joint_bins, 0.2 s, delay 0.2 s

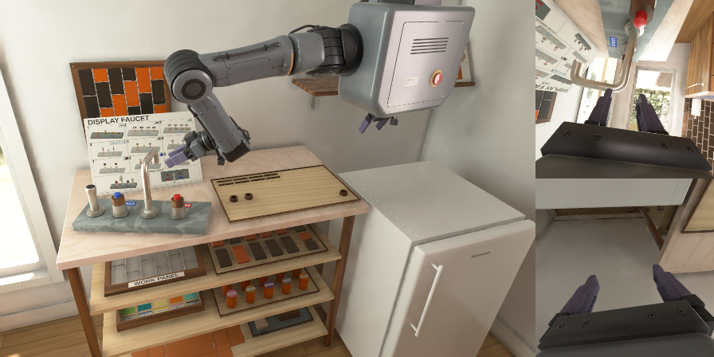R joints 106 -7 146 127 44 -41 162, 389 -359 189, 47 0 -88, 0 100 0, 94. L joints 65 83 -134 123 84 -81 66, 326 575 248, 42 75 -51, -87 49 -1, 43. Torso joints 616. Base. Camera -730 846 766, 75 -45 -48, -49 -87 4

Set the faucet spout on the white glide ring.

done
